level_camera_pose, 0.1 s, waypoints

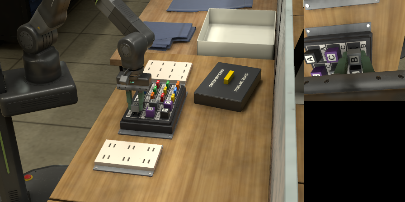R -90 881 1502, 0 100 0, -97 0 22, 27. Base. Camera 963, -2 50 87, 100 4 0
R477720625500600500403500522027 B500500500

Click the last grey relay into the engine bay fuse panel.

R477724625500600500403500523000
